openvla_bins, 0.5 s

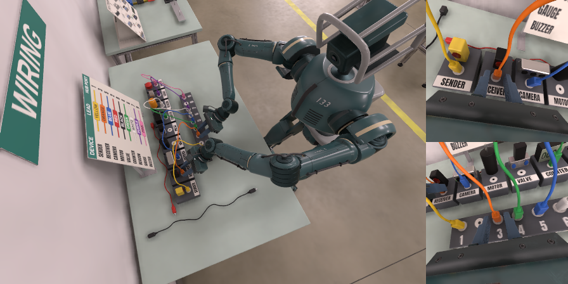R -64 -47 1031, -68 56 48, -35 -82 46, 30. L -130 130 939, -65 55 53, -33 -83 46, 30. Base. Camera 1740, -5 -47 -88

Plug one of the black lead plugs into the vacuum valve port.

166 94 102 128 128 128 69 176 89 92 128 128 128 69 128 128 128
